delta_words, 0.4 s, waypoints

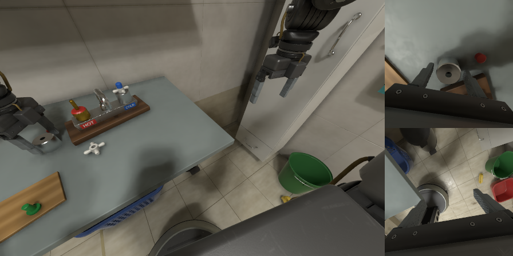R 251 225 367, 0 100 0, 95 0 31, 110. L -459 311 253, 1 100 0, -9 0 100, 69. Base. Head -18 45. Camera 343, 0 71 70, 100 0 0

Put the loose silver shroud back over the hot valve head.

R right 0 L left 1 down 17 near 1 tipaway 0 B500500500
